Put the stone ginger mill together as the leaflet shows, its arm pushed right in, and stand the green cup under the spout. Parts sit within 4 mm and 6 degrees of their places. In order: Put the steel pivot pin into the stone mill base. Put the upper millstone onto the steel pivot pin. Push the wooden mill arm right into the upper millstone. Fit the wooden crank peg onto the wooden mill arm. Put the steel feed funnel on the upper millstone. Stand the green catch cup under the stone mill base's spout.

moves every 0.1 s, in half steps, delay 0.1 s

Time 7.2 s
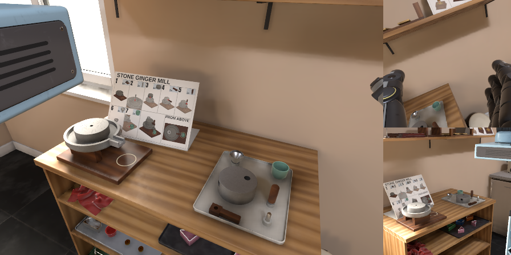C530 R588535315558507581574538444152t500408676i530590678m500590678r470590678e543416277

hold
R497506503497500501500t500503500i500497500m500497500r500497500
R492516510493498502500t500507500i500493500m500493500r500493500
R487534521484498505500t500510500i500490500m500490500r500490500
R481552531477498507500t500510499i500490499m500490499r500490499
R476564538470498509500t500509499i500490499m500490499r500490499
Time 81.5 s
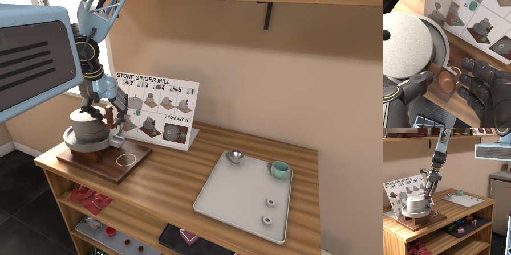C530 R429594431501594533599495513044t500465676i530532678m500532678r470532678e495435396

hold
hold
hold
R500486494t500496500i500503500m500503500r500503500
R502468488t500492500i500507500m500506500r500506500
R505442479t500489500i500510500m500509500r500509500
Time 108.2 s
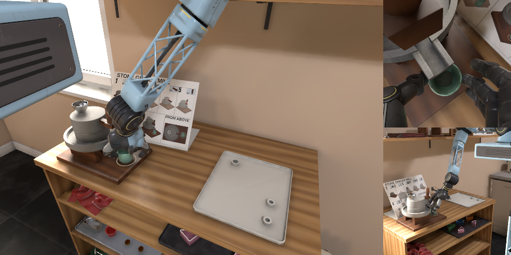C530 R441631426478585548589497546053t500457676i530550678m500533678r470550678e520476385

Rt500490500i500508500m500512500
Rt500483499m500518502
Rt500477498m500518502
Rt500492500m500518500
Rt500503500m500512498
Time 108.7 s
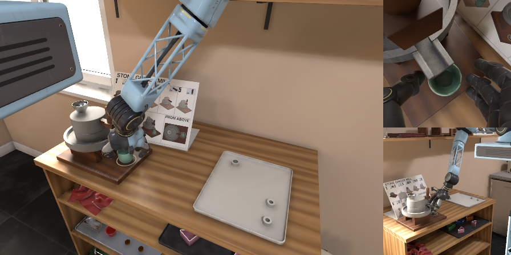C530 R441631426478585548589497546082t500443675i530557678m500548680r470550678e520476385

Rt500509501i500501500m500507498
Rt500508500m500502499
Rt500505500
hold
hold
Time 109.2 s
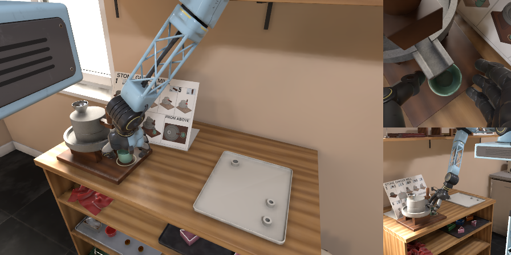C530 R441631426478585548589497546087t500448676i530558678m500559678r470550678e520476385

hold
R501496490
R505490480
R508486475
R509484474
R509478463
R512472451
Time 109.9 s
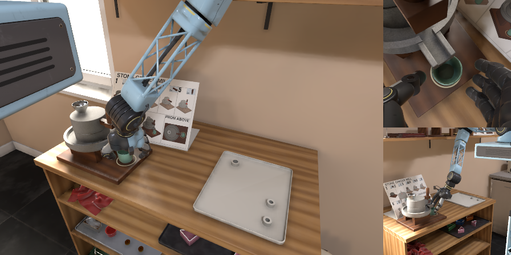C530 R442628421478585548589497546087t500448676i530558678m500559678r470550678e523474383

R517464438
R520460429
R522458423
R522458423
R520458424
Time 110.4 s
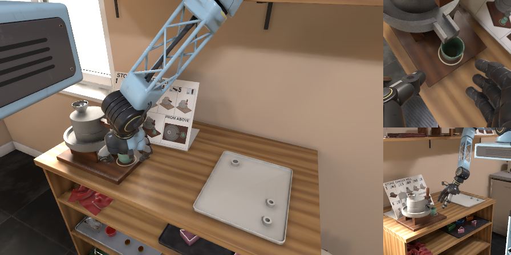C530 R447618403478585548589497546087t500449676i530558678m500559678r470550678e533465370

R518460430
R514470446
R510480463
R506490483
hold
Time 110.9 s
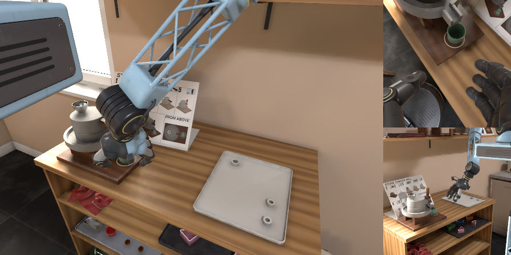C530 R452609388478585548589497546087t500449676i530558678m500559678r470550678e539460361

hold
hold
hold
hold
hold
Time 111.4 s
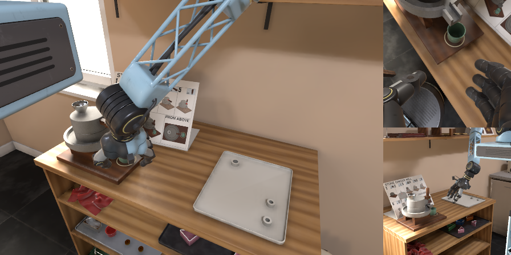C530 R452609388478585548589497546087t500449676i530558678m500559678r470550678e539460361

hold
hold
hold
hold
hold
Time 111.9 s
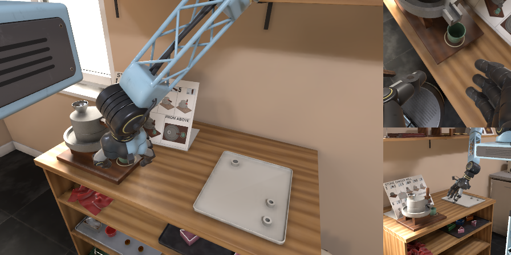C530 R452609388478585548589497546087t500449676i530558678m500559678r470550678e539460361

done
